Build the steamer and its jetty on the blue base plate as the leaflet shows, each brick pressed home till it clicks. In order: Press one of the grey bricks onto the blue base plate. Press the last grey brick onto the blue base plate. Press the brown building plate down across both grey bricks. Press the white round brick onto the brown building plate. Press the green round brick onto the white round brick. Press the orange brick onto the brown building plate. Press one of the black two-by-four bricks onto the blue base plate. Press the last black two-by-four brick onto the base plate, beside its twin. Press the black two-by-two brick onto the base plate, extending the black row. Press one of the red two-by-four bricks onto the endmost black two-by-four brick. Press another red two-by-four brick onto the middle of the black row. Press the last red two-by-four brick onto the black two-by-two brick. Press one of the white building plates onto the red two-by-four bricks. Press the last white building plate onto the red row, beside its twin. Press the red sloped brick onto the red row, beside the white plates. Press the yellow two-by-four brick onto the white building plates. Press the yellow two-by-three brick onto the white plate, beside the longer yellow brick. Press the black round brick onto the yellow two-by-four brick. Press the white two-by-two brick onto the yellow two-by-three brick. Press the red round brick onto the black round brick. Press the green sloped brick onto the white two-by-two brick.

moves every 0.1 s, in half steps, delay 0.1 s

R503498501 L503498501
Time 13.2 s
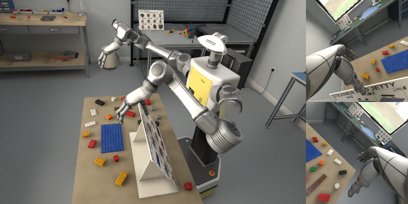C536 R443641542500600500409500459104t509490633i525612635m507613635r489613631e493629625 L490636412500600500591500541104t509510633i525388635m507387635r489387631e578625375

R503498498
R507498493497500499500
R514498481491500497500e498500497
R523496470482502495500e502498503
R532494457474504491500e503496505
R542492448468504485500e503496505
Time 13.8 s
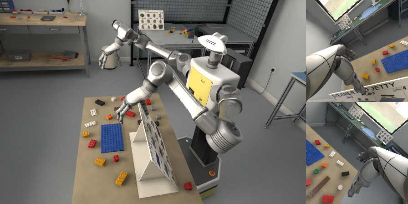C536 R447641537503600492408499460104t509490633i525612635m507613635r489613631e494628625 L490636412500600500591500541104t509510633i525388635m507387635r489387631e578625375

R553490438462506480500e505490504
R564484431453508473500e509492511
R574478427447510463500e511494512
R581470424442514452500e511488509
R587460425441518441500e511490512
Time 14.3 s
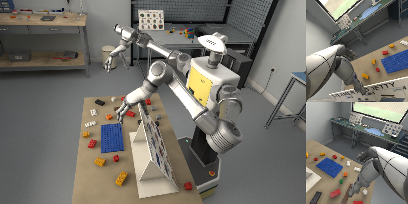C536 R462637518523586455406507466104t509490633i525612635m506613635r489613631e496625628 L490636412500600500591500541104t509510633i525388635m507387635r489387631e578625375

R590450430438522429500e513488513
R586438438436526415500e517488518
R575428447434532402500e519488518
R556422458435536389500e519490518
R532420472440540379500e519490518
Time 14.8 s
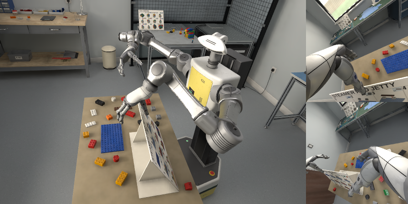C536 R484620500547522414421555471104t509490633i525612635m506613635r489613631e501621632 L490636412500600500591500541104t509510633i525388635m507387635r489387631e578625375

R503424486443544368500e521488517
R471434500441548359500e521490517
R442446515439552351500e519494518
R415452528435554346500
R398456535432552348500
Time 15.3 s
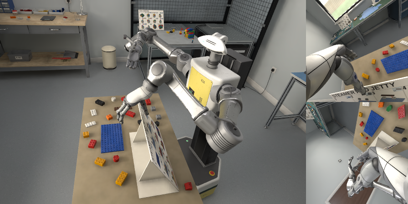C536 R475600499482449416502585448104t509490633i525612635m506613635r489613631e507617637 L490636412500600500591500541104t509510633i525388635m507387635r489387631e578625375

R390460537432548358500
R396472538434544369500e482506483
R406492536437544376500
R422520535442544380500
R441538530447542384500e476504478
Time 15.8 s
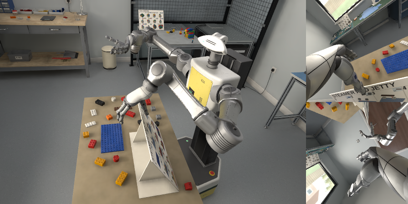C536 R446596510408487463536509407104t509490633i525612635m506613635r489613631e504617634 L490636412500600500591500541104t509510633i525388635m507387635r489387631e578625375

R460556527453540390500e477504477
R480570521460540394500e477504477
R499574517469540400500e478502478
R518574512477538407500e478500474
R532572512482536416500e482498476
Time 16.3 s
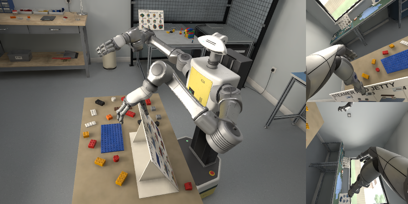C536 R439615517424564486484462409104t509490633i525612635m506613635r489613631e499617629 L490636412500600500591500541104t509510633i525388635m507387635r489387631e578625375

R543568510488534421500e483498478
R549560508495530431500e483498478
R552550509499528441500e484500480
R552542509502524448500e486500483
R549534508503520455500e487500484
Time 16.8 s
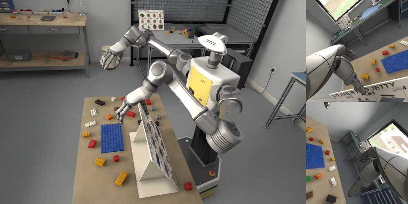C536 R452633520473596495440479422104t509490633i525612635m506613635r489613631e496617625 L490636412500600500591500541104t509510633i525388635m507387635r489387631e578625375

R542524508504516463500e488502486
R533518507504514473500
R525512505504510481500
R518506502
R510502501502502496500
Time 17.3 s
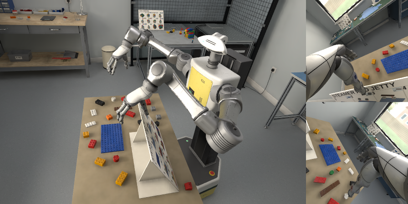C536 R461639522499600499428499430104t509490633i525612635m506613635r489613631e495616624 L490636412500600500591500541104t509510633i525388635m507387635r489387631e578625375

hold
hold
hold
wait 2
R504496502
hold
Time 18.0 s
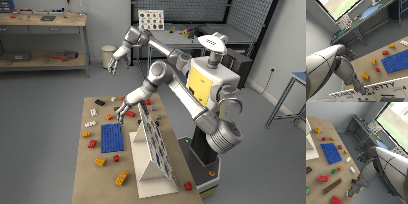C536 R462639522500600500428500431104t509490633i525612635m506613635r489613631e495616624 L490636412500600500591500541104t509510633i525388635m507387635r489387631e578625375

hold
hold
B499500503
B495499513
R504496499 B488498529
B480497546
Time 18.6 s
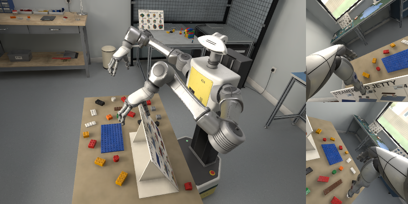C536 R463640517500600500431500428104t509490633i525612635m506613635r489613631e493616620 L495636409501600500590499544104t509510633i525388635m507387635r489387631e586625375

B475496560
R507496500500500500500 L509496499 B472495568
B471494571
B472495568
B476495561
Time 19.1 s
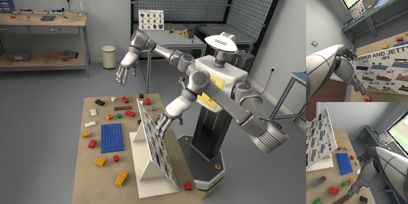C536 R481639491500600500449500414104t509490633i525612635m506613635r489613631e486616598 L537636393500600500577500564104t509510633i525388635m507387635r489387631e632625381

R501498502 B481497547
B487498531
B494499514
hold
hold
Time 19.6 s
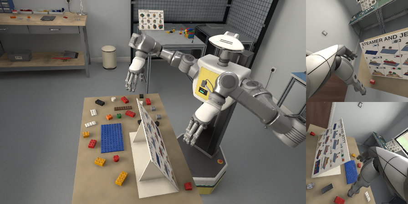C536 R490639482500600500458500409104t509490633i525612635m506613635r489613631e484616588 L555636389500600500570500571104t509510633i525388635m507387635r489387631e650625387

hold
hold
hold
hold
hold
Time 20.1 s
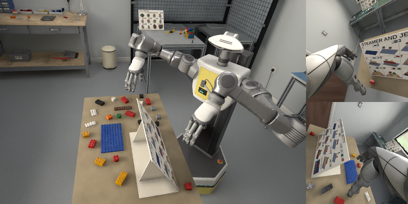C536 R490639482500600500458500409104t509490633i525612635m506613635r489613631e484616589 L555636389500600500570500571104t509510633i525388635m507387635r489387631e650625387

hold
Rr500497500
Rr499473500
Ri501500500r499442481
Rr500438454
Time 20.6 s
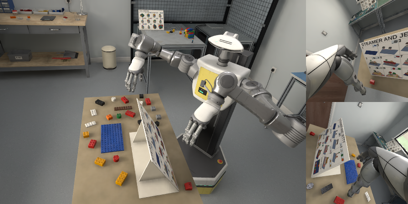C536 R490639482500600500458500409104t509490633i525612635m506613635r487581629e484616589 L554636389500600500571500571104t509510633i525388635m507387635r489387631e650625387

Rr501463446
Rr502488465
Rr501498487
Rr501500493
R504500502500496500500t501504501i500497501m500498500
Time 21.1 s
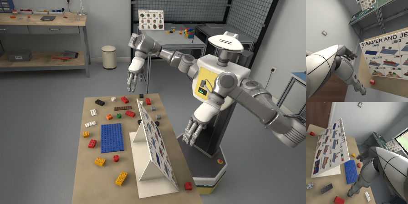C536 R490639482500600500458500409104t509490633i526612635m506613635r489543574e484616589 L554636389500600500571500571104t509510633i525388635m507387635r489387631e650625387

R512508507500484500500t501507501i500494501m500494500
R519518511500470500500t502510500i500491500m500491500
R524528515500462500500t502510500i500490500m500490500
R524534515499462498500t502510500i500491499m500490500
R525536512499462498500t502510500i500491500m500489500
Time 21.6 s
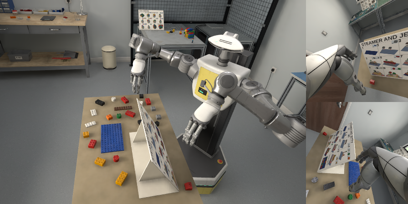C536 R494645484500600500481500402080t511504634i526599636m506601635r490544571e485618594 L554636389500600500571500571104t509510633i525388635m507387635r489387631e650625387

R525538512500462500500t502510500i500490500m500489500
R525538512500460500500t502510500i500490500m500489500
R525536512500462500500t501509500i500490500m500490500
R525536512500462500500t500505500i500498500m500497500
R523538513500462500500t501520497i499491499m500491498r500500497
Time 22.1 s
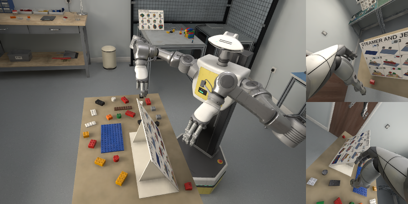C536 R500655487499600500516500401051t513518634i526585636m506585635r490544571e485622597 L554636389500600500571500571104t509510633i525388635m507387635r489387631e650625387

R523538513501462497500t500499500i500498500m500498500r499500500
R524538510501462497500t500503500i500496500m500497500r500500501
R524538510500460500500t499492501i500502500m500502501
R525538512500460500500i500501500r500500501
R523538513502462499500e492520484
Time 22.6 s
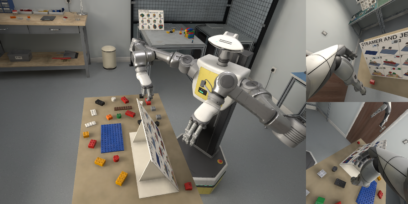C536 R505665490500600499549500413046t514520634i525582635m506582635r489544571e484628597 L554636389500600500571500571104t509510633i525388635m507387635r489387631e650625387

R523540513502462499500e492520484
R524538510500462500500
R524538510500462500500
R522538512500462500500
R522538512500460500500
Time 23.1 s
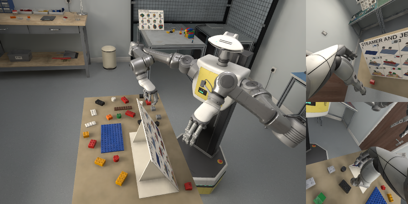C536 R511675493500600499575500434047t513519634i525582635m506583635r489544571e482634593 L554636389500600500571500571104t509510633i525388635m507387635r489387631e650625387

R522538512502460499500
R524540510502462499500
R524540510501462502500
R522538512501462502500
R522538512500462500500
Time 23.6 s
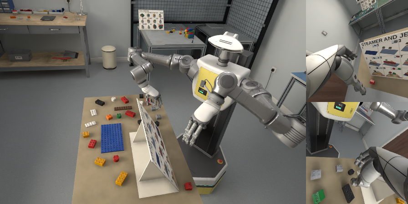C536 R516686495500600500593500464047t513519634i525582635m506583635r489544571e480642587 L554636389500600500571500571104t509510633i525388635m507387635r489387631e650625387

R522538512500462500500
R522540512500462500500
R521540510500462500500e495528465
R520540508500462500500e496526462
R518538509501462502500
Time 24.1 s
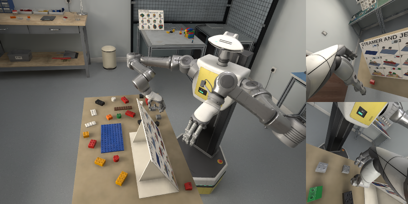C536 R521697498501600499600499497047t513519634i525582635m506583635r489544571e479649580 L554636389500600500571500571104t509510633i525388635m507387635r489387631e650625387

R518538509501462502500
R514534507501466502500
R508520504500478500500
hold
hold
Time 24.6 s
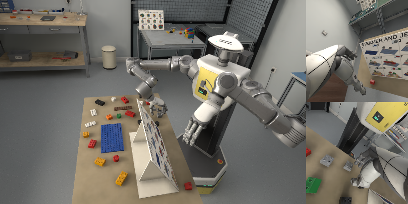C536 R524704499500600500598500521047t513519634i525582635m506583635r489544572e479654574 L554636389500600500571500571104t509510633i525388635m507387635r489387631e650625387

hold
hold
R506492513500502500500
R511488527500504500500
R517490539500506500500
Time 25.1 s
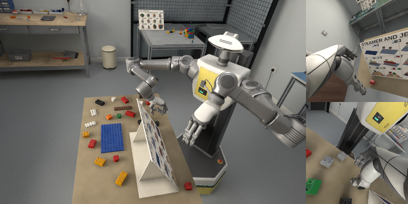C536 R525702502500600500598500519047t513519634i525582635m506583635r489544572e479653576 L554636389500600500571500571104t509510633i525388635m507387635r489387631e650625387

R519496543500506500500
R517504539500506500500
R513508530500504500500
R507506517
hold
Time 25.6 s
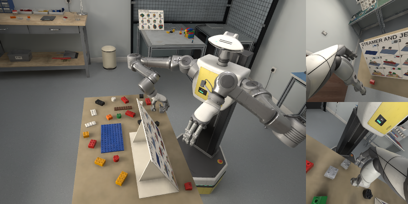C536 R528703510500600500599500515047t513519634i525582635m506583635r489544572e480651585 L554636389500600500571500571104t509510633i525388635m507387635r489387631e650625387

hold
hold
R508494516500506500500t500501500m500499500
R517492532500512500500t500506500i500497500m500497500r500500499
R519496540500514500500t500501500i500499500m500499500r500499500
R516504535500512500500t500504500i500498500m500498500r500500499
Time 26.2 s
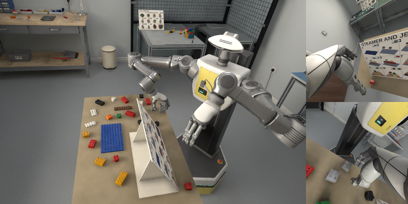C536 R530702514500600500599500510042t514522634i525581635m506581635r489544571e481649591 L554636389500600500571500571104t509510633i525388635m507387635r489387631e650625387

R509506521500508500500t500498500m501500500r500500501
hold
hold
Ri500501500
R504498502
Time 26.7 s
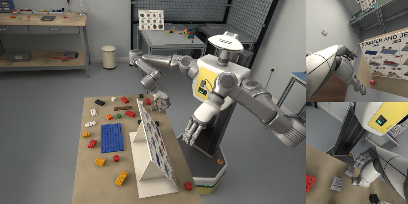C536 R531703517500600500600500506043t514521634i525580635m507580635r489543572e482648595 L554636389500600500571500571104t509510633i525388635m507387635r489387631e650625387

R508504504m499500500r500500499
R518510505500498500500e502540496
R521512506e518634495
R518514505e552732480
R508518509500502500500e591776460
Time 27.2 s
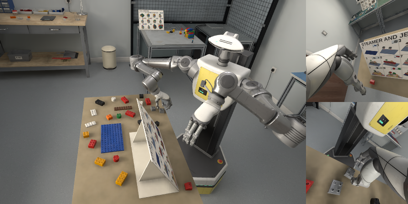C536 R534706518500600500600500507044t514521634i525581635m506581635r489543571e486671594 L555636389500600500570500571104t509510633i525388635m507387635r489387631e650625387

R504522507501504502500e614746436
R503524505503504501500e593660445
R506524501
R504516502502500503500
hold
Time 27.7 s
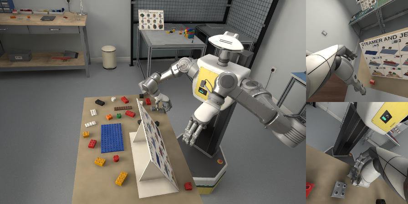C536 R535711519500600500600500504044t514521634i525581635m506581635r489543571e505706587 L554636390500600500571500571104t509510633i525388635m507387635r489387631e650625387

hold
hold
hold
R503504498
R504508495e496496501
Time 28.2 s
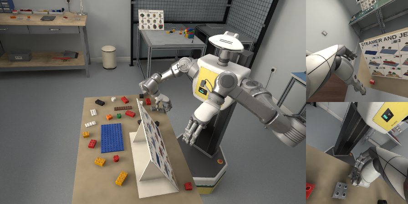C536 R535711520499600500600501504044t514521634i525581635m506581635r489543571e505707587 L555636390500600500571500571104t509510633i525388635m507387635r489387631e650625387

R506510494e493492504
R503510498e491486508
R501506502e491482511
R502498503e499500498 L503496505
hold
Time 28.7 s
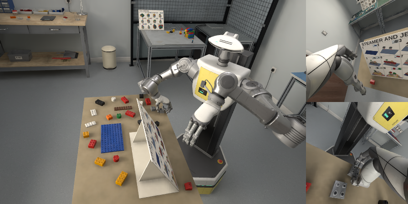C536 R535713518500600500600500505044t514521634i525581635m506580635r489543571e503705588 L555636389500600500570500571104t509510633i525388635m507387635r489387631e650625387

Rm501500500
hold
hold
hold
R499498503
R499496506t501503500i500496500m500496500
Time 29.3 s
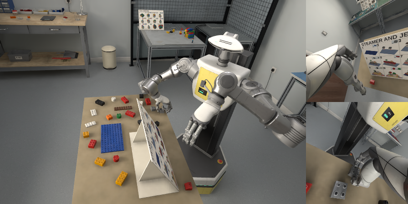C536 R535713519500600500600500505044t514521634i525581635m507581635r489543571e503705588 L554636389500600500571500571104t509510633i525388635m507387635r489387631e650625387

R500492507t501505500i500495500m500495500
R501490504i500495500e501502494
Rt501504500i500495500m500495500e508512487
Rt500503500i500495500m500495500
Rt500503500i500495500m500495500
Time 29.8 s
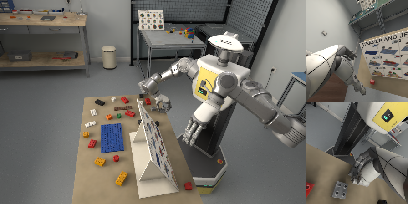C536 R535712519500600500600500505031t515526634i525573635m507573635r489543571e504706587 L554636389500600500571500571104t509510633i525388635m507387635r489387631e650625387

Rt500500501i500495500m500498500
R501500502t500501500i500499500
Rt501517496i499493498m499492497r500500499
Rt504534488i498486495m499485494r500500497
Rt505544480i497479492m499480490r500500497
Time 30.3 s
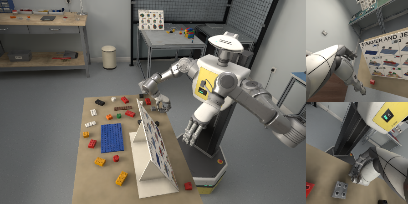C536 R535712519500600500600500505026t515528634i525570635m507571635r489543570e504706587 L554636389500600500571500571104t509510633i525388635m507387635r489387631e650625387

Rt505542481r500500497
Rt505542481i497477492m498478490r500500497
Rt505542481r500500497
R503500501t505542481r500501497
Rt505542481i498477491r500501497
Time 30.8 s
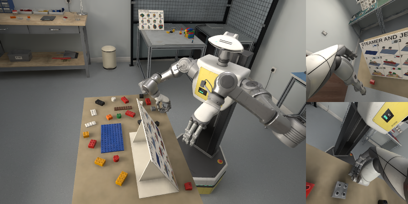C536 R535712519500600500600500505025t515529634i525570635m506570635r489544565e504706587 L554636389500600500571500571104t509510633i525388635m507387635r489387631e650625387

Rt505542480r500501497
R502500499t505542480r500501497
Rt505542481
Rt504542481r500501499
R500492500t504542481r500501499
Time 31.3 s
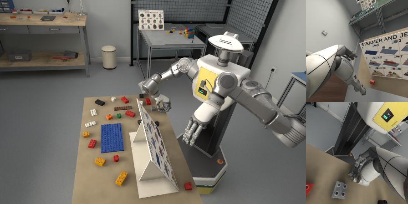C536 R535712519500600500600500505025t515529634i526570635m506570635r489545561e504706587 L554636389500600500571500571104t509510633i525388635m507387635r489387631e650625387

R497478499500504500500t504543481r500501499
R484470491500512500500t504543481e472464504
R463472477500524500500t504543481e459442518
R443478466500534500500t504543481e456428527
R433484461500538500500t504543481m500479491e460428527
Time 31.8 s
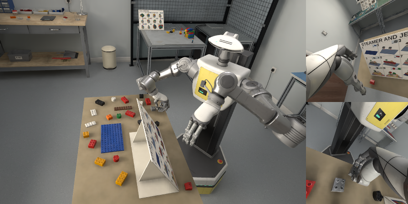C536 R528706515500600501599500490025t515529634i526570635m506570635r489546560e496695589 L554636389500600500571500571104t509510633i525388635m507387635r489387631e650625387

R432488459498540501500t504543481e470440520
R431490457498540501500t504543481
R431492457497540499500t504542480
R431492457498540501500t504542480
R431494457498540501500t504542480
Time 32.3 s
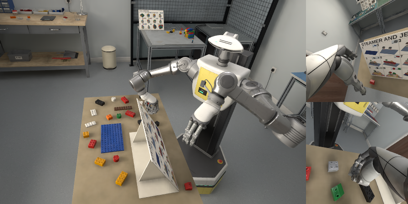C536 R510704504501600501590500456025t515529634i527570635m508571635r489546560e492687591 L554636389500600500571500571104t509510633i525388635m507387635r489387631e650625387

R431494457498538501500t504542481
R431496457498538501500t504542481
R431496457499538503500t504542481
R431496457499540503500t504542481
R429496456499540503500t504542481
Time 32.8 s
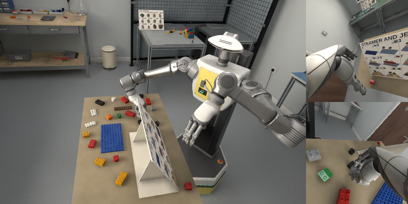C536 R492703492501600501570500429025t515529634i527570635m508571635r489546560e490685586 L554636389500600500571500571104t509510633i525388635m507387635r489387631e650625387

R431500457498540501500t504542481
R432500456498540501500t504542481e497506466
R432500456499540503500t504542481e497508463
R432500456498538504500t504542481
R433504458499538503500t504542481
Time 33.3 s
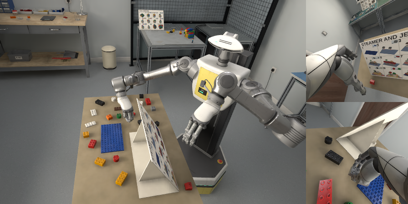C536 R474703481501600500542500409025t515529634i527570635m508571635r489546560e488686578 L554636389500600500570500571104t509510633i525388635m507387635r489387631e650625387

R438508462499536503500t504542481
R453514469499530503500t504542481
R471518481499522503500t505542481
R486518490499512503500t505542481
Rt505542481
